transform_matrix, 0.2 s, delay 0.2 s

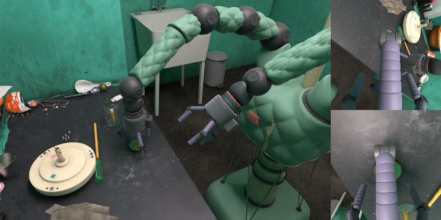R 687 -100 821, -1 0 -100, 90 44 -1, 102. L 573 81 970, 73 -14 -67, 66 -12 74, 102. Camera 847 520 1452, -33 -73 -60, -91 41 0
right matrix: -0.439 0.899 -0.009 0.687 0.899 0.439 0.004 -0.100 0.007 -0.007 -1.000 0.821; gripper: 0.102
left matrix: 0.183 0.658 0.730 0.573 0.983 -0.119 -0.139 0.081 -0.005 0.744 -0.669 0.970; gripper: 0.102

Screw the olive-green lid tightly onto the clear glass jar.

right matrix: -0.439 0.898 -0.002 0.688 0.898 0.439 -0.001 -0.099 0.000 -0.002 -1.000 0.816
left matrix: 0.184 0.658 0.730 0.573 0.983 -0.119 -0.139 0.081 -0.005 0.743 -0.669 0.970
